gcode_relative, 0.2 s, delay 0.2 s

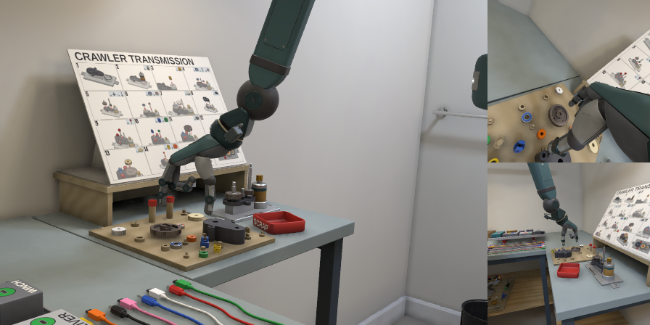R 630 116 75, 3 8 -100, 100 7 4, 53, tips 15 1 124, 15 94 125, 6 44 75. Base. Camera 125 1036 336, 39 -91 -17, -92 -40 5

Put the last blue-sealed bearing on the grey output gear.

G91 G1 X-3.8 Y17.1 Z-6.3 A0.0 B0.0 C1.8 S27.8
M100 (thumb) 1.2 6.2 -7.2
M100 (index) 1.0 -6.9 -4.1
